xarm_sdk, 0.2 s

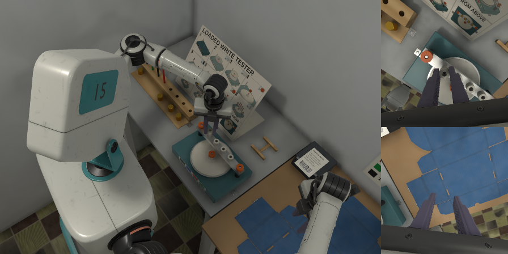R 496 -349 1041, 1 1 -100, -43 -90 -1, 40. L 485 102 959, 1 0 -100, 76 -65 0, 21. Base. Camera 41 -422 1997, 31 46 -83, 85 -53 2
right.set_servo_cartesian([496.4, -348.9, 1040.8, -179.4, -0.1, -25.7])
right.set_gripper_position(264)
left.set_servo_cartesian([485.2, 102.0, 959.1, 179.9, -0.4, 49.7])
left.set_gripper_position(138)
base.move(0.0, 0.0, 0.0)

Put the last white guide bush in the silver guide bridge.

right.set_servo_cartesian([496.9, -348.9, 1040.2, -179.5, 0.0, -25.7])
left.set_servo_cartesian([485.2, 102.1, 938.9, 180.1, -0.4, 49.7])
left.set_gripper_position(0)
